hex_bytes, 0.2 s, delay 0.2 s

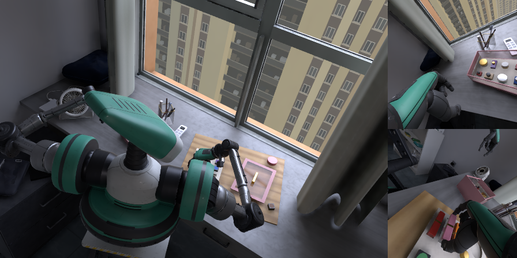R 170 1193 1032, -7 100 -1, -96 -7 27, 44, tips 15 7 124, 14 88 125, 6 45 64, -10 42 58, -22 42 52. L -285 1016 1147, 1 100 0, -1 0 -100, 23, tips 15 -21 124, 15 -73 126, 7 -44 74, -10 -40 66, -22 -39 60. Base. Camera 2046, 8 67 74, 99 -13 0

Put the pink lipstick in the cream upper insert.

8047E9815800800800B2E800800800800800800800800800800800800800800800800800800800800800C12800800800800800800800800800800800800800800800800800800
